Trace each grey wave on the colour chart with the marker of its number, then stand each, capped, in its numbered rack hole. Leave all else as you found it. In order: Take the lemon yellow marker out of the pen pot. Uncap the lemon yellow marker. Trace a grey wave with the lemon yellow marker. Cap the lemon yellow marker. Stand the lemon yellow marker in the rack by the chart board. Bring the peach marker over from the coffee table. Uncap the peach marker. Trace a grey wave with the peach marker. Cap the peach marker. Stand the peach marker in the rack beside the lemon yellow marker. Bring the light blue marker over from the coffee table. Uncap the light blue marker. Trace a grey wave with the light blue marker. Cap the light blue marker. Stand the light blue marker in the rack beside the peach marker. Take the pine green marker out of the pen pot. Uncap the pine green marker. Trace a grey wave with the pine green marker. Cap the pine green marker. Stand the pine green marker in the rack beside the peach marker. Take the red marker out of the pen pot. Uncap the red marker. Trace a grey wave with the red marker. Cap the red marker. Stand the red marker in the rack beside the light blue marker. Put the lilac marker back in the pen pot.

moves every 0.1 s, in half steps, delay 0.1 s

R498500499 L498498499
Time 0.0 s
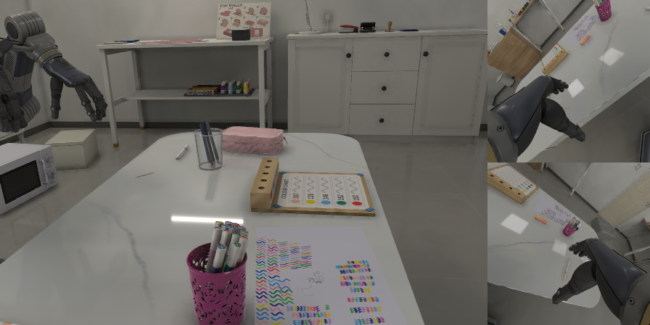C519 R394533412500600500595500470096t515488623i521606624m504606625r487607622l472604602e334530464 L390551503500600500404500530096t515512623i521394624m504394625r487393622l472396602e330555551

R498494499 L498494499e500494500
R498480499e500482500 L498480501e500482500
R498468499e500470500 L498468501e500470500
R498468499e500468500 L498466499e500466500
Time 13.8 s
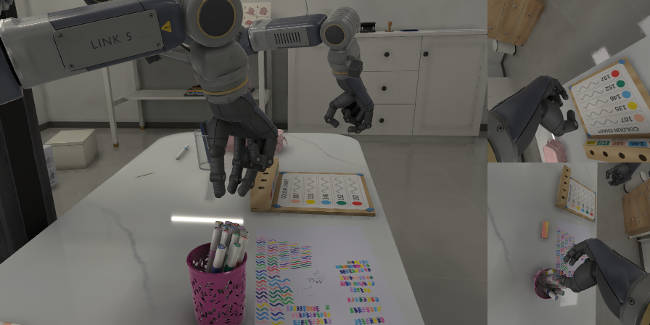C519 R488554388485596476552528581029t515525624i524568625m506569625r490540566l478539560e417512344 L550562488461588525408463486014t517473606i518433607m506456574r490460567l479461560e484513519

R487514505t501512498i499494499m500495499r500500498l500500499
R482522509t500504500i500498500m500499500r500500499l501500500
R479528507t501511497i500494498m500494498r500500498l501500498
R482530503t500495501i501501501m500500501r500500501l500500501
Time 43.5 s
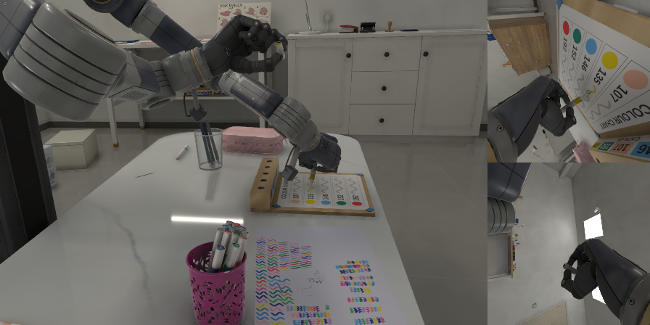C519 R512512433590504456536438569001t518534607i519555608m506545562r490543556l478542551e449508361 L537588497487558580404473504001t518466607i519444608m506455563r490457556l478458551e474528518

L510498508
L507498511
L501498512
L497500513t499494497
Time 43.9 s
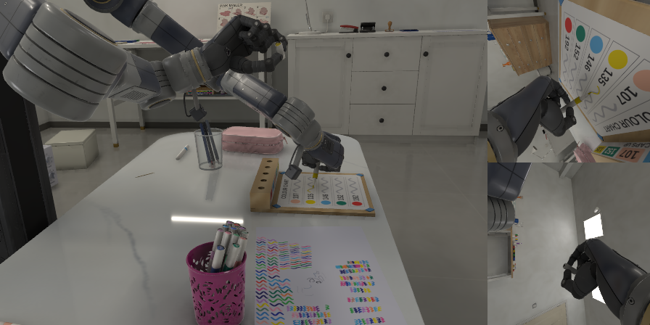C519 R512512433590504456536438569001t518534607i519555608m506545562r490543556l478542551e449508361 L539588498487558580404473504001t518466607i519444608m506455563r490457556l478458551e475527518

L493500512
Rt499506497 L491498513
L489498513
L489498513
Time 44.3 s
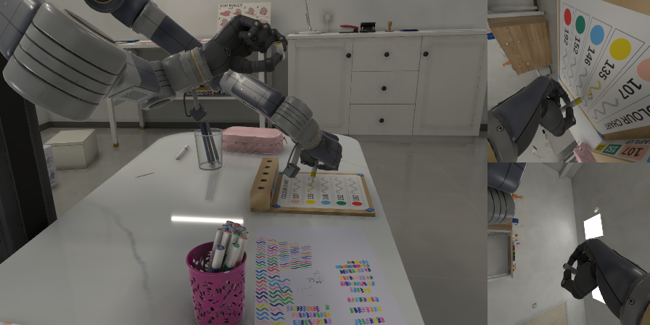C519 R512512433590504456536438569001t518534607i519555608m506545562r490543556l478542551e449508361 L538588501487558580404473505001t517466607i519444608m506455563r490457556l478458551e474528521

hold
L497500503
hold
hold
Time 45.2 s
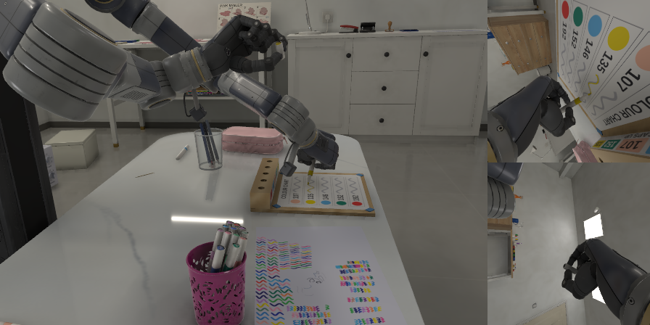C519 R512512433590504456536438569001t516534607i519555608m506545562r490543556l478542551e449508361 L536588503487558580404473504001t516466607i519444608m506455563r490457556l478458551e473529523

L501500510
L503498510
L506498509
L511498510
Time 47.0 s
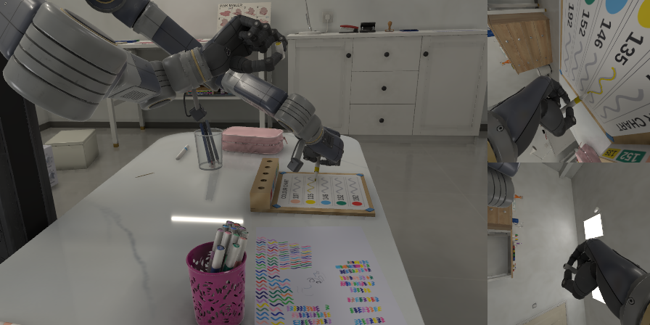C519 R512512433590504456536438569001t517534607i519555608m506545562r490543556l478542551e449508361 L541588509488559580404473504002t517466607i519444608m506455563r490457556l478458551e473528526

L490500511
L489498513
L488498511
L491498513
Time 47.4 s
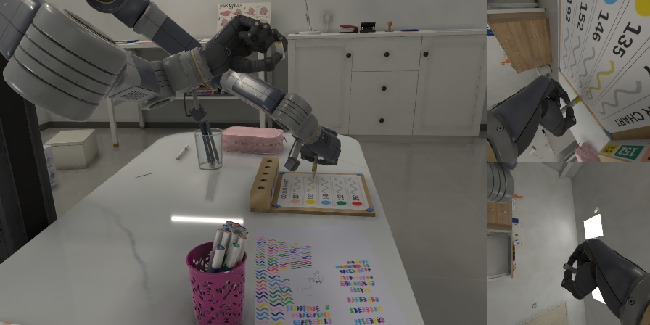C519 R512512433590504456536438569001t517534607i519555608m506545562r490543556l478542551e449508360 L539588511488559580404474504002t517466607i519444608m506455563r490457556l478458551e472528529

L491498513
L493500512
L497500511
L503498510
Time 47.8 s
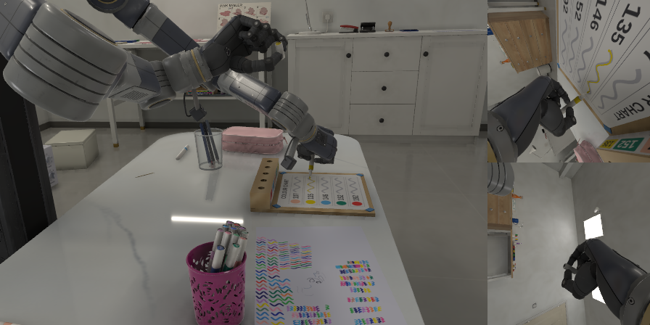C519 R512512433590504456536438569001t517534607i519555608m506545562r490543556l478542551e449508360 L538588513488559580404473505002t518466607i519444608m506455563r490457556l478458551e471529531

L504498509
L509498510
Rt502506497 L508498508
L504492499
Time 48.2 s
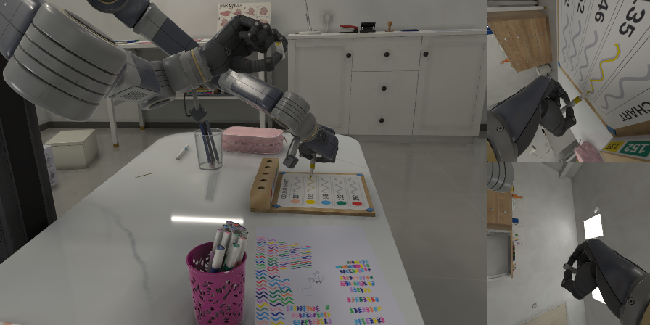C519 R512512433590504456536438569001t517534607i519555608m506545562r490543556l478542551e449508360 L539588516487559580404473504002t517466607i519444608m506455563r490457556l478458551e471529532

L498484492
L496474493
L496472499
L498482501
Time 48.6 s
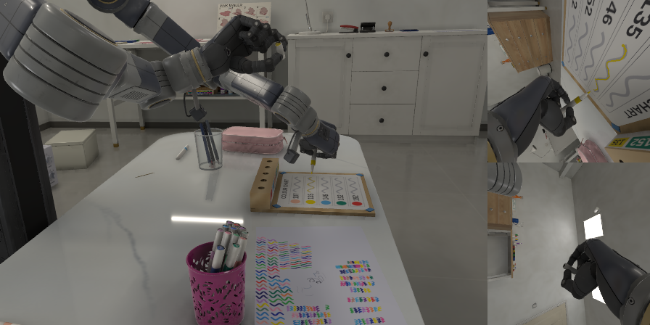C519 R512512433590504456536438569001t518534607i519555608m506545562r490543556l478542551e449508361 L540584515488559580404474505002t518466607i519444608m506455563r490457556l478458551e471528533

hold
hold
hold
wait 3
L490506486
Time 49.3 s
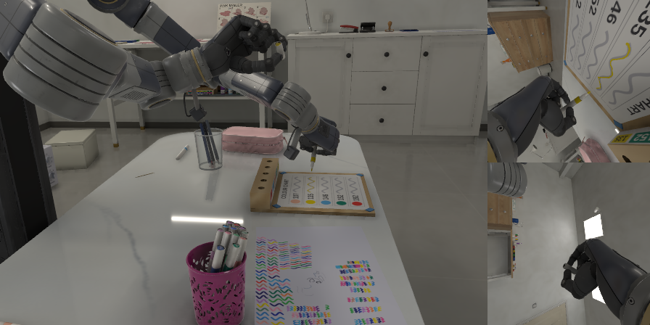C519 R512512433590504456536438569001t518534607i519555608m506545562r490543556l478542551e449508361 L539583515488559580404473504002t518466607i519444608m506455563r490457556l478458551e471528533

L481514476
L485514483
L495512495
L501512504
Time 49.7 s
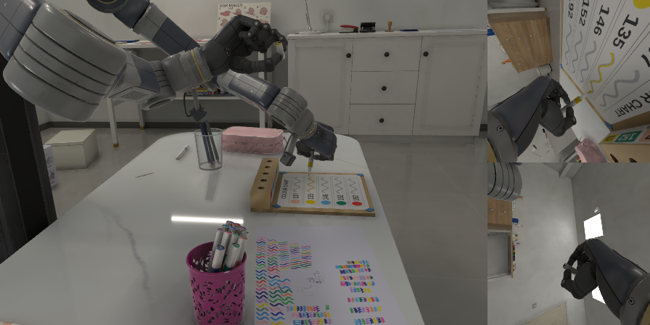C519 R512512433590504456536438569001t518534607i519555608m506545562r490543556l478542551e449508361 L537586511488559580404473504002t518466607i519444608m506455563r490457556l478458551e471529531

L504512509
L502508508
hold
hold
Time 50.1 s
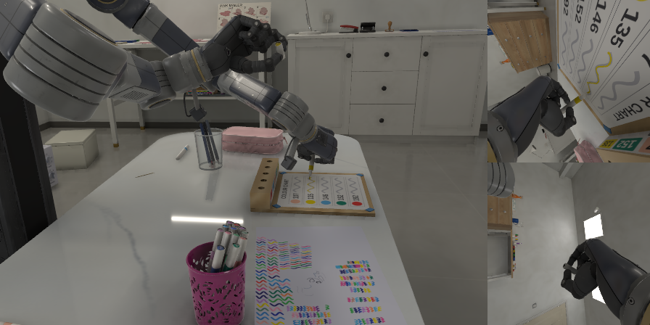C519 R512512433590504456536438569001t518534607i519555608m506545562r490543556l478542551e449508361 L538588513487559580404473504002t518466607i519444608m506455563r490457556l478458551e471529531

hold
L500498500
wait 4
L496498501
L495498505
L496500509
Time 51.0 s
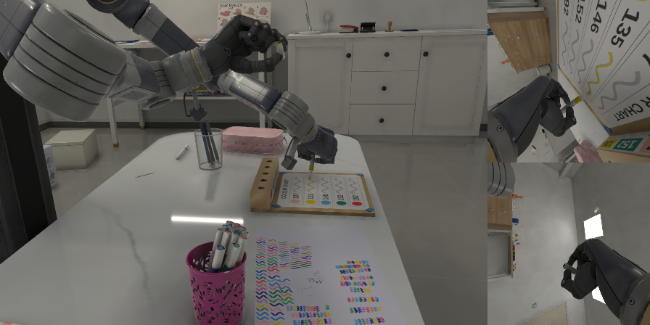C519 R512512433590504456536438569001t518534607i519555608m506545562r490543556l478542551e449508361 L538588513488559580404473505002t518466607i519444608m506455563r490457556l478458551e471529531

L499500511
L503498512
L507498511
L508498506
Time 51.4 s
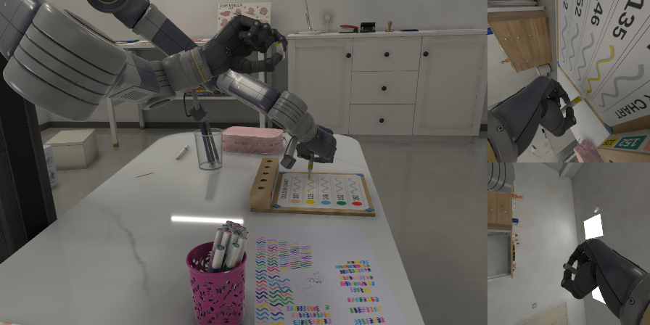C519 R512512433590504456536438569001t518534607i519555608m506545562r490543556l478542551e449508360 L538588515488559580404473504002t518466607i519444608m506455563r490457556l478458551e470530532

L502492499e508490500
L494482493
L495474495
L497472497
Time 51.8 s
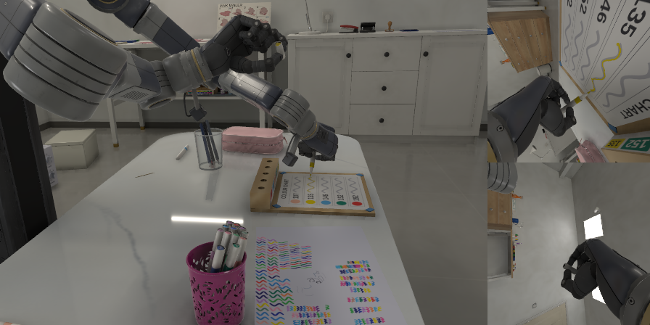C519 R512512433590504456536438569001t518534607i519555608m506545562r490543556l478542551e449508361 L539586515488559580404474504002t518466607i519444608m506455563r490457556l478458551e471528533

L498480501
hold
hold
hold
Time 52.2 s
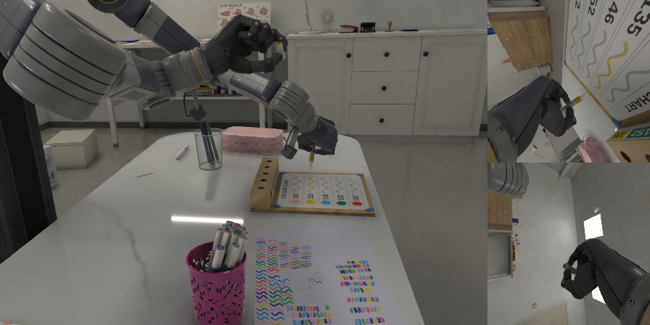C519 R512512433590504456536438569001t518534607i519555608m506545562r490543556l478542551e449508361 L538583515488559580404473505002t518466607i519444608m506455563r490457556l478458551e471527534

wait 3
L498484501498500501500
L497470497496500501500
L495460489486500504500
L489458480475500507500
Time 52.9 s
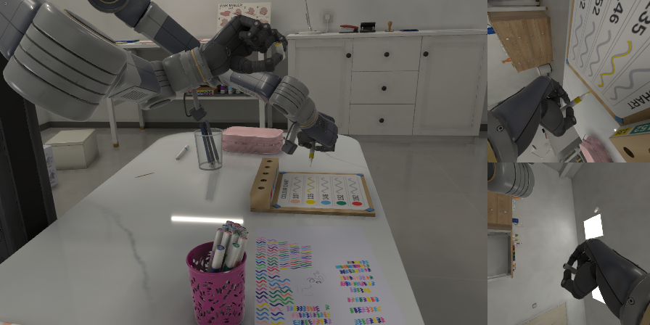C519 R512512433590504456536438569001t518534607i519555608m506545562r490543556l478542551e449508361 L538580514487560579404473505002t518466607i519444608m506455563r490457556l478458551e471527535

L485466473463500510500
L483476465454502512500
L482482463450502513500e485506521
L480482464450500515500
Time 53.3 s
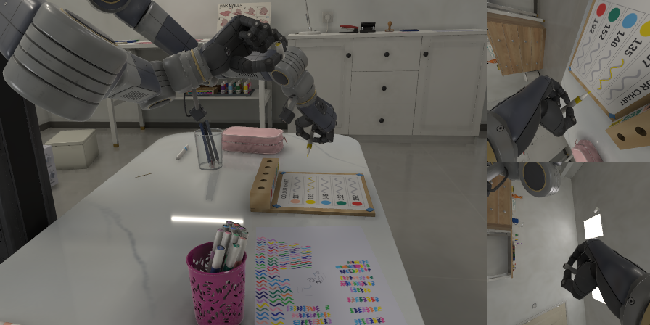C519 R512512433590504456536438569001t518534607i519555608m506545562r490543556l478542551e449508361 L535573508483578561406469513002t518466607i519444608m506455563r490457556l478458551e469527540

L480478464450500513500
L480476464450500513500
R499500504 L483470465450502513500
R500500508 L483466465450502513500
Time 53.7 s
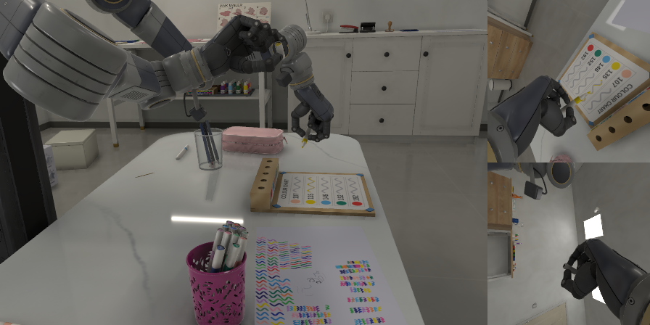C519 R512512433590504456536438569001t518534607i519555608m506545562r490543556l478542551e449508361 L531569498475593527409467526002t518466607i519444608m506455563r490457556l478458551e464530543

R501502520 L481466466450500513500
R502504532 L481466466450500515500
R503506543 L482464463450500515500e487510499
R503506545 L482460463450500513500
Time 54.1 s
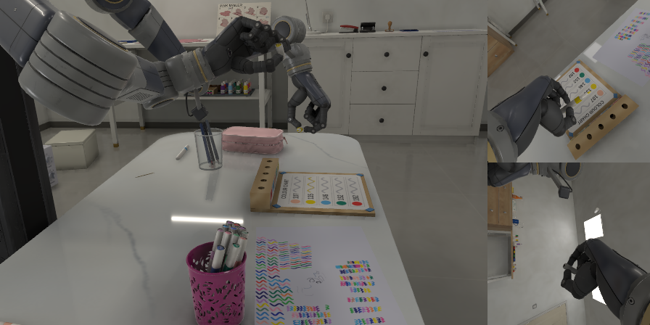C519 R513513437590504456536438569001t518534607i519555608m506545562r490543556l478542551e451510364 L527562489465593491413471539002t518466607i519444608m506455563r490457556l478458551e460534543

R504506547 L480454464452500513500
R504506547 L480450464450502513500
R505506544e522510544 L480450464450502513500
R505510542e519508543 L482450463452500513500
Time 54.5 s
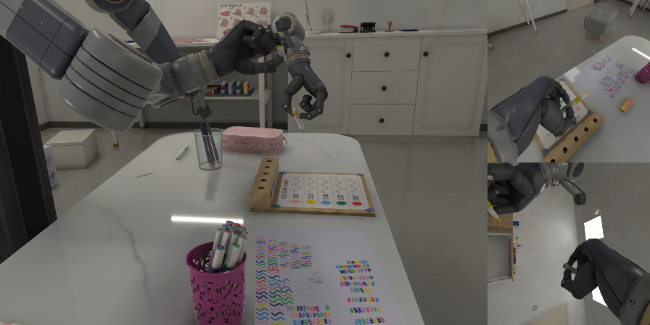C519 R514514446590504456536438569001t518534607i519555608m506545562r490543556l478542551e456515374 L523553480457582462415478548002t518466607i519444608m506455563r490457556l478458551e457537541

R505514536 L482452463457500511500
R506518530 L484458469467500509500
R503516520 L488470476481502505500
R501512510 L492482486
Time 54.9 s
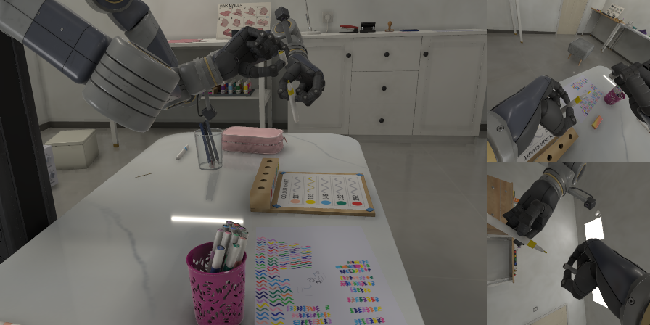C519 R516518456590504456536438569001t518534607i519555608m506545562r490543556l478542551e459517383 L519541471451559436417490554002t518466607i519444608m506455563r490457556l478458551e455540538

R501506504 L496492493499500502500
Rt499506497i501494497
hold
hold
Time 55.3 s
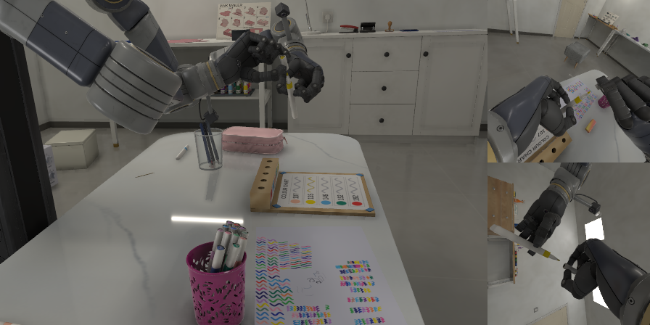C519 R516520458590504456536438569001t518534607i519555608m506545562r490543556l478542551e459518384 L518538469449555434417490555002t518466607i519444608m506455563r490457556l478458551e455540537

hold
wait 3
R498500499
hold
hold
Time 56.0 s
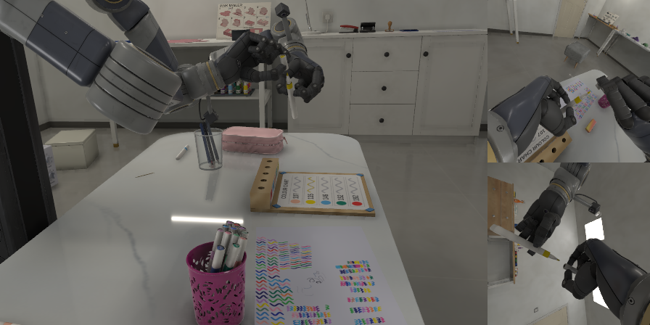C519 R516520457590504456536438569001t516534607i519555608m506545562r490543556l478542551e459518384 L519538469449556434417490555002t518466607i519444608m506455563r490457556l478458551e455540537

R498498499
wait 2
L497496497501500498500
L497494495
Rt502506497 L496492493501502498500
L496492493503502497500
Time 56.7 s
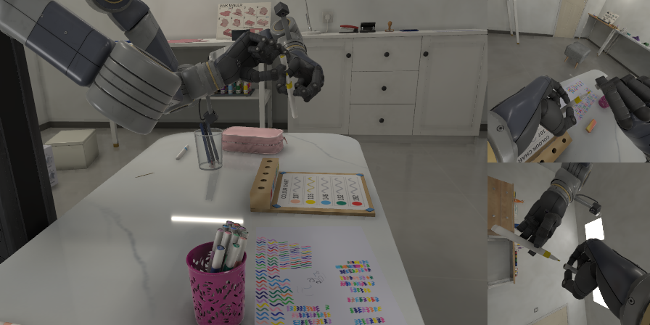C519 R516520457590504456536438569001t516534607i519555608m506545562r490543556l478542551e459518384 L518538469450556434417491555002t518466607i519444608m506455563r490457556l478458551e455540537

L496494493503500497500
L497494495501500498500
R498502501 L497494495
R501504502 L497492495
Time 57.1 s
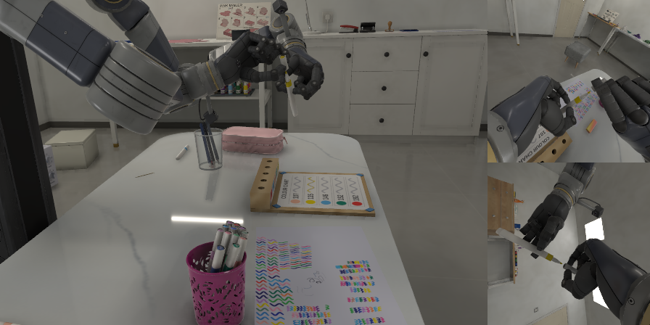C519 R516520457590504456536438569001t517534607i519555608m506545562r490543556l478542551e459518384 L518537467450558436417491556002t518466607i519444608m506455563r490457556l478458551e456540537

R501504502 L497492497
R499504502 L497492497t499494497
R499504504 L497494497
R499504502 L497494497
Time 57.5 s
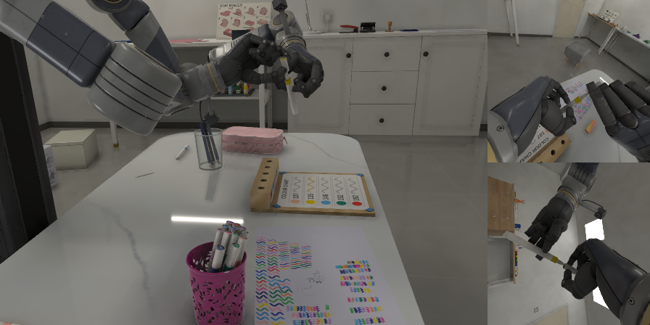C519 R517521458590504456536438569001t517534607i519555608m506545562r490543556l478542551e459519385 L518535466450559436417491556001t517466607i519444608m506455563r490457556l478458551e456539537

R499504502 L497494497
hold
hold
hold
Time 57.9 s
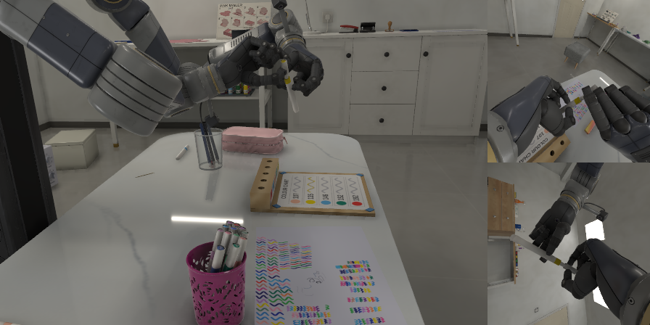C519 R517522459590504456536438569001t517534607i519555608m506545562r490543556l478542551e459519386 L517535466451559436417491556001t516466606i519444608m506455563r490457556l478458551e456539537

L498498499
R500502500 L497496497t501495498
R501502502 L495494497
R501502502 L497496497
L497498497
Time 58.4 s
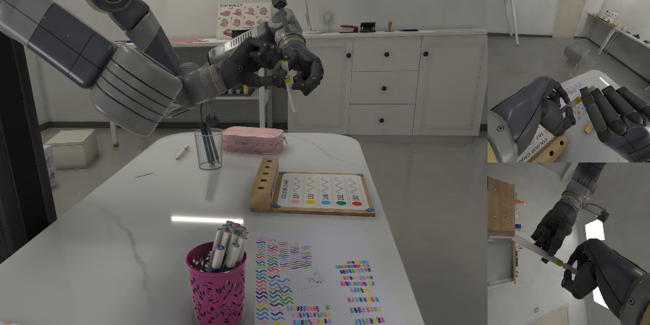C519 R517522459590504456536438569001t517534607i519555608m506545562r490543556l478542551e459519386 L517534466450559436417491556001t517466607i519444608m506455563r490457556l478458551e456539536

R498500501 L498498499
hold
hold
Rt501509496i502491495m500500501l500500501 L498498499t501492496i502509495m500500501r500500501
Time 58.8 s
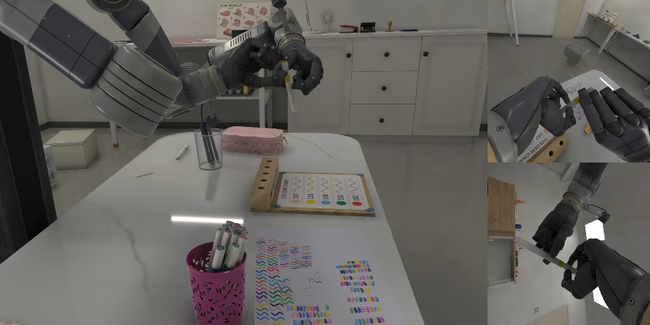C519 R517522459590504456536438569001t517534607i519555608m506545562r490543556l478542551e459520386 L517534465450558436417491556001t517466607i519444608m506455563r490457556l478458551e457539536

Rt502517491i503484489m500500502r500500501 Lt502483491i503516490m500500502r500501502l501501501
R500500500t504525484i506478482 Lt504475484i505522483
Rt504526482i505477480 L497496497t504474482i505523481m500499500r499500500
R501502502t505525483i505476480m500500499r500500499 L497494497t504473481i505524480m500500499r500499499l500499499
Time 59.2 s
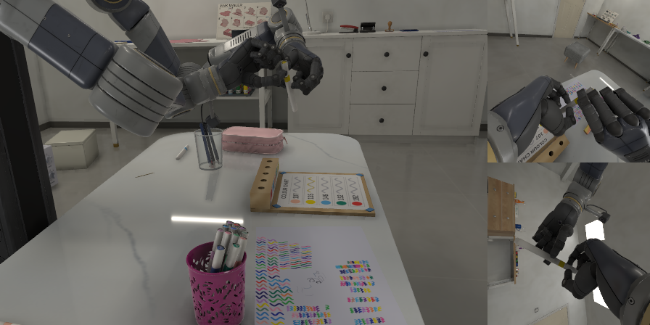C519 R517522459590504456536438569000t517535606i519555608m506545564r490543557l478542552e459520386 L517534465451558436417491556001t517466607i519444608m506455565r490458557l478459552e457539536

R499504502502500499500t505525484i506476481l500500499 L495494497
R499506504506500498500r500501499 L495494495499502498500m500500499
R501506504507500496500t506524485 L494492493497504495500r500500499
R501508504509500496500 L494490491497506495500
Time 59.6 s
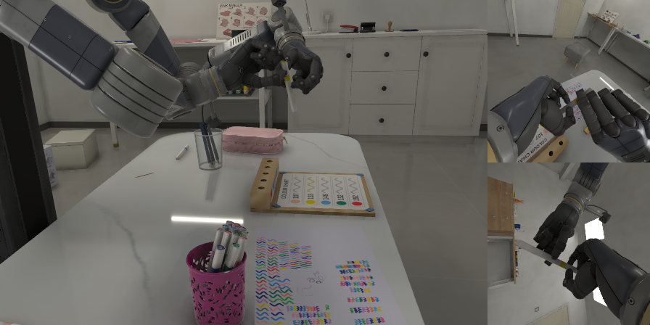C519 R517523460590504456536436568000t515536605i519555608m506545563r490543556l478542551e459520387 L517533465451559436417491556001t517465607i519444608m506455563r490457556l478458551e457539536

R500510506511500495500 L494488491497506495500
R502512506509500496500 L493486489497504495500
R502512506507500496500 L491486490495504495500
R502512506506500498500 L491486490497504495500
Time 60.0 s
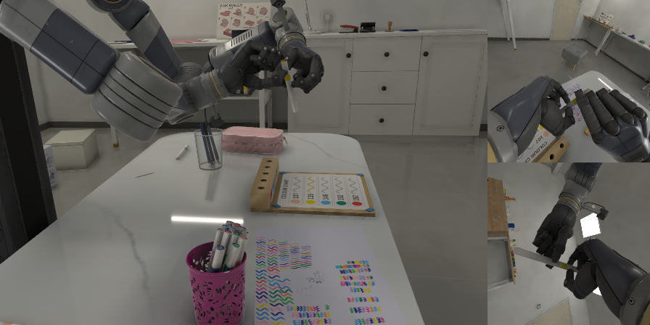C519 R518523460590503456533430563000t513536605i519555608m506545563r490543556l478542551e458522389 L517533465451559436419495558001t515465607i519444608m506455563r490457556l478458551e457539536

hold
hold
hold
R500506500486500508500e506488492 L493494498503498503500
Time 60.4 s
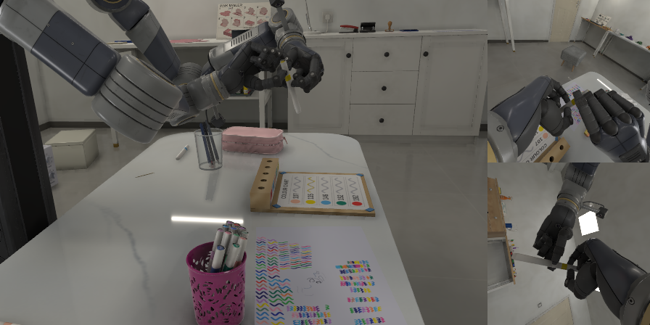C519 R518523460590504456532427561000t513537604i519555608m506545563r490543556l478542551e458523390 L517533464451559436419497559000t513464607i519444609m506455563r490457556l478458551e457539536

R497502497474498513500 L496498499506492509500
R498498494482500509500 L496498501t509475482
R499498496 L498498501502498501500
R499498498498500501500t507523486i506476479 L498500501502500499500
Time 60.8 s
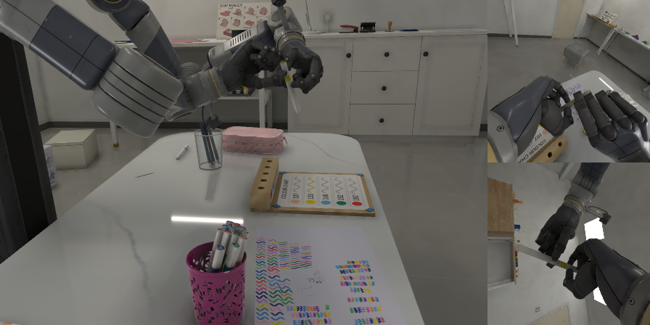C519 R517523460590504456536437568000t515536605i519555609m506545563r490543556l478542551e459520387 L517533465451558436417492556000t514464606i519444609m506455563r490457556l478458551e457539536

R499496496 L498502501
R497496497
L498500501
hold
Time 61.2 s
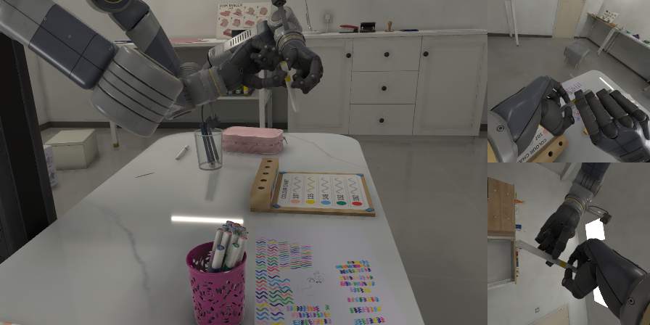C519 R517523459590504457536437569000t517536605i519555608m506545563r490543556l478542551e459520387 L517533465451559436417491556000t515464606i519444609m506455563r490457556l478458551e457539536

hold
L498502501
R497496497
L498502501
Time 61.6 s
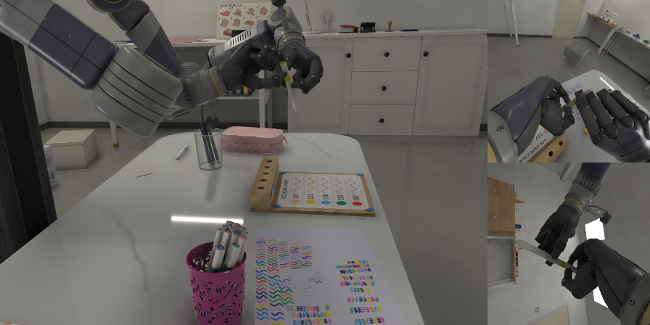C519 R517523459590504456536437569000t518536605i519555608m506545563r490543556l478542551e459520387 L517533465451559436417491556000t515464606i519444609m506455563r490457556l478458551e457539536

Lt508475483
R499496498
hold
R498496499500500500500t503518491i504480485 Lt506476484i505523481m500500499
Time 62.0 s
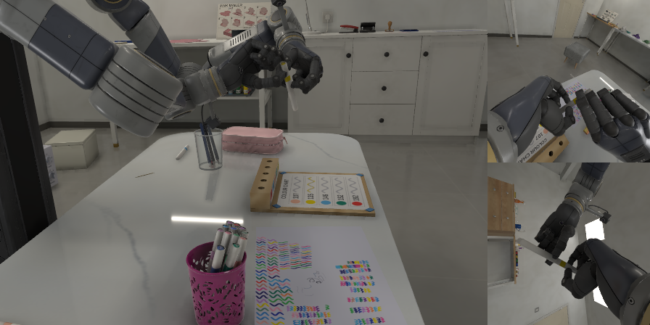C519 R517523459590504456536437569000t518536605i519555608m506545563r490543556l478542551e459520386 L517533465451559436417491556000t517465607i519444609m506455563r490457556l478458551e457539536

Rt501506498i501492496 Lt505480487i505520484
R498498501t500499500i500501500 Lt503484491i504516489r500499499l500500499
Rt501498499i500502500 Lt501488494i502512492
Rt501497499i500503499 Lt500490495i502509494
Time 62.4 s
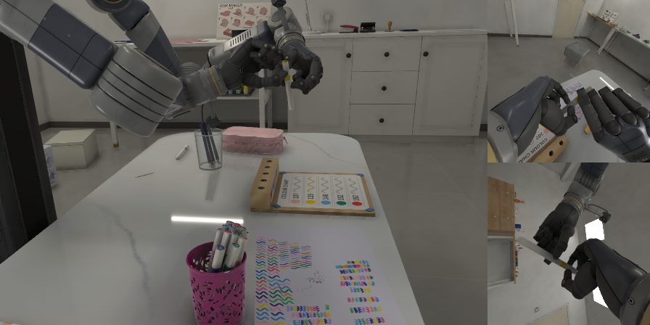C519 R517522459590504456536437569002t517534606i518556609m506545563r490543556l478542551e459520386 L517534465451559436417491556001t521466607i519445608m506455562r490457555l478458550e457539536

Rt501496499i500503499 Lt499491496i501508495l501500500
Rt500493502i499509499m500499505r500498503l501498504 Lt499492496i500507495
Rt499494501i499507500m500498507r500499503l500499503 Lt499493496i501506496r500500501
Rt499497501m500498508r500498507l501498506 Lt499494497i501505497l500500501
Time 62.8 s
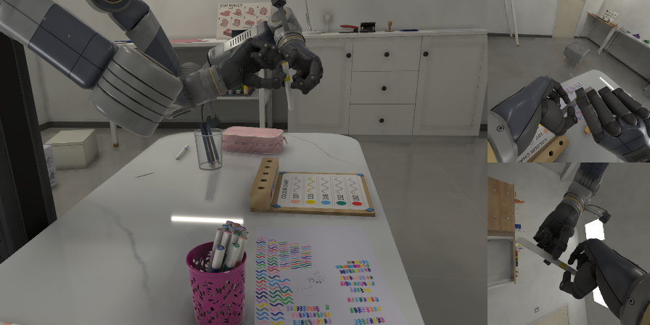C519 R517522459590504456536437569011t518528606i518563608m506544566r490542558l478540553e459520386 L517534465451559436417491556001t520466608i519445608m506455562r490456555l478458550e457539536

Rt500502500m500500506r500500504l500500503
R496498501t499498500i499505500m500501504r500500504l500500503
R487498505t499493500i499509500r500500502l500500502
R476498510 Lt499495497i501505497m500500501
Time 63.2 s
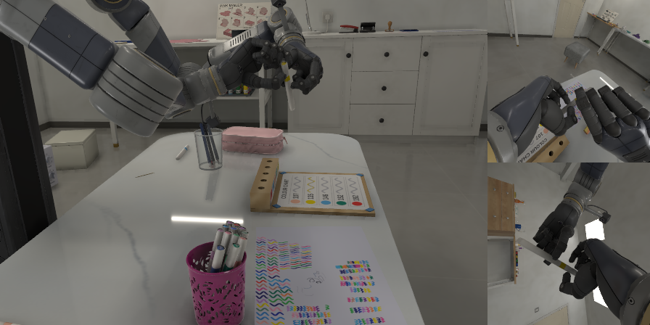C519 R517522459590504456536437569015t517526606i517568608m506543573r490542563l478540557e459520387 L517534465451559436417491556001t520466607i519445608m506455562r490456556l478458551e457539536

R461498516m500500501r500500502 Lr499501500
R454498520r500499502l501500501
R459498519e502508522 Lt499495498l501501501
R471496514 Lm500500501
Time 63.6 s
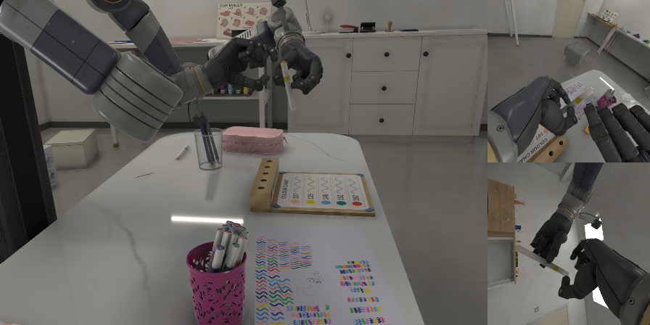C519 R509522463590504457536437569024t516520606i517574608m506543574r490541566l479539559e458522390 L517534465451559436417491556002t520466607i519445608m506455563r489457556l478458551e457539536

R483498506l500500501 Lr500500501
hold
hold
hold
Rt500499501i500501502m500500501
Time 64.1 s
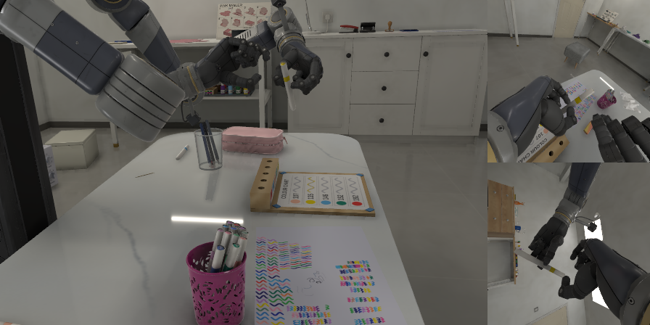C519 R506522465590504456536437569024t516520606i517574608m506543574r490540566l479539560e459523392 L517534465451559436417491556002t519466607i519445608m506455564r490457557l478459552e457539536

Rt501495509i500508510m499501512
Rt501485516i502519516m498512533
Rt500475515i504525513m499541546
Rt499474507i507521505m501554537
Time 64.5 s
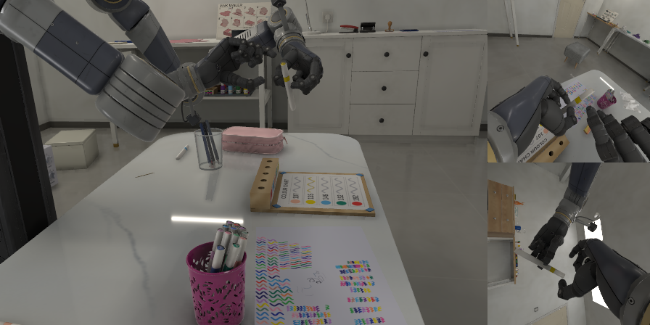C519 R506522465590504456536437569044t517510619i517589622m505548598r490540566l479539560e459523392 L517534465451559436417491556002t519466607i519445608m506455564r490457557l478459552e457539536

Rm502549517
Rt498493499i503504499m502528502
Rt499498500i501502500m500512499
Rt499499500
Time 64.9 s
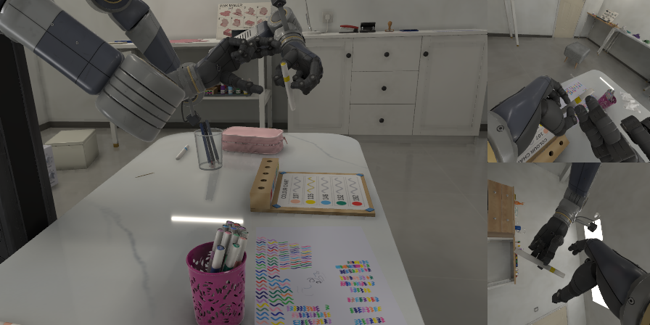C519 R506522465590504456536437569096t515489623i523605624m506604625r490540566l479539560e459523392 L517534465451559436417491556002t519466607i519445608m506455564r490457557l478459552e457539536

Rt500506501i500496501m500497500
R498496499503500503500t500516501i500485501m500487500
R497494497508498508500t500513501i500486501 L500500500
R497488495518494512500t500512500i500488500m500488500 L500500500502500499500
